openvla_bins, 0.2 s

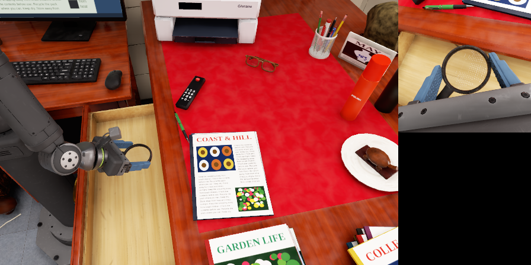R -180 64 814, 58 4 81, 65 58 -50, 83. Camera 838, -1 -62 -78

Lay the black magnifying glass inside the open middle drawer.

126 150 155 130 119 118 168
